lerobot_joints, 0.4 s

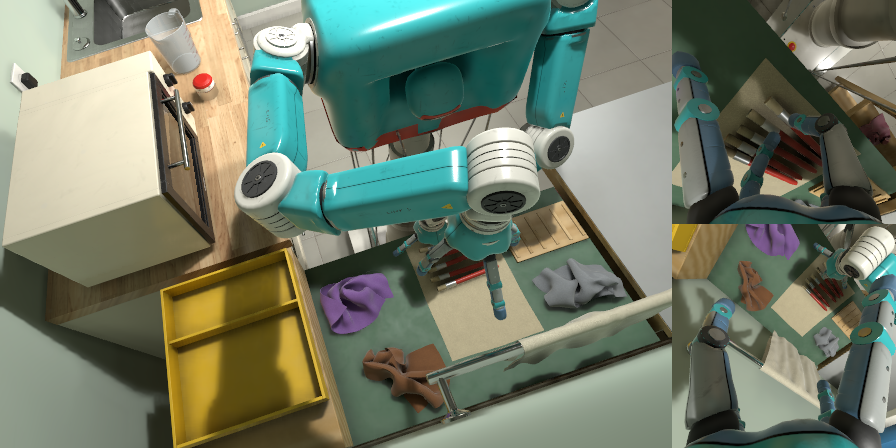R joints 90 33 -52 83 92 -111 -22, 472 -89 1201, 0 0 -100, -2 100 0, 126, tips 0 -71 123, 96 0 108, 0 71 124, -96 0 108. L joints 35 -1 -69 85 31 -99 82, 271 -39 794, 0 6 -100, -100 -2 0, 18, tips 0 16 123, 96 0 109, 0 -15 123, -93 0 112. Torso joints 539. Base. Camera 670 -264 1773, -48 0 -88, 25 96 -14
{"right_j1.pos": 90.1, "right_j2.pos": 32.6, "right_j3.pos": -52.5, "right_j4.pos": 82.7, "right_j5.pos": 91.9, "right_j6.pos": -111.3, "right_j7.pos": -22.2, "right_grip.pos": 100, "right_thumb_x.pos": 0.0, "right_thumb_y.pos": -71.3, "right_thumb_z.pos": 123.4, "right_index_x.pos": 96.4, "right_index_y.pos": 0.0, "right_index_z.pos": 108.4, "right_middle_x.pos": 0.0, "right_middle_y.pos": 71.1, "right_middle_z.pos": 123.5, "right_ring_x.pos": -96.4, "right_ring_y.pos": 0.0, "right_ring_z.pos": 108.4, "left_j1.pos": 35.2, "left_j2.pos": -1.3, "left_j3.pos": -68.9, "left_j4.pos": 85.3, "left_j5.pos": 30.7, "left_j6.pos": -99.1, "left_j7.pos": 81.6, "left_grip.pos": 14, "left_thumb_x.pos": 0.0, "left_thumb_y.pos": 16.1, "left_thumb_z.pos": 123.0, "left_index_x.pos": 95.7, "left_index_y.pos": 0.0, "left_index_z.pos": 109.1, "left_middle_x.pos": 0.0, "left_middle_y.pos": -15.4, "left_middle_z.pos": 123.5, "left_ring_x.pos": -92.5, "left_ring_y.pos": 0.0, "left_ring_z.pos": 111.8, "t1.pos": 538.9, "forward.pos": 0.0, "left.pos": 0.0, "turn_left.pos": 0.0}

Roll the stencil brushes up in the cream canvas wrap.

{"right_j1.pos": 89.7, "right_j2.pos": 38.1, "right_j3.pos": -62.6, "right_j4.pos": 93.5, "right_j5.pos": 96.3, "right_j6.pos": -100.7, "right_j7.pos": -27.0, "right_grip.pos": 76, "right_thumb_x.pos": 0.0, "right_thumb_y.pos": -54.9, "right_thumb_z.pos": 123.5, "right_index_x.pos": 96.4, "right_index_y.pos": 0.0, "right_index_z.pos": 108.6, "right_middle_x.pos": 0.0, "right_middle_y.pos": 51.8, "right_middle_z.pos": 123.7, "right_ring_x.pos": -96.4, "right_ring_y.pos": 0.0, "right_ring_z.pos": 108.6, "left_j1.pos": 32.7, "left_j2.pos": 5.2, "left_j3.pos": -68.5, "left_j4.pos": 94.0, "left_j5.pos": 31.0, "left_j6.pos": -100.6, "left_j7.pos": 82.1, "left_grip.pos": 20, "left_thumb_x.pos": 0.0, "left_thumb_y.pos": 19.5, "left_thumb_z.pos": 123.0, "left_index_x.pos": 96.7, "left_index_y.pos": 0.0, "left_index_z.pos": 108.4, "left_middle_x.pos": 0.0, "left_middle_y.pos": -19.0, "left_middle_z.pos": 123.5, "left_ring_x.pos": -96.1, "left_ring_y.pos": 0.0, "left_ring_z.pos": 108.3, "t1.pos": 538.9, "forward.pos": 0.3, "left.pos": 0.0, "turn_left.pos": 0.0}
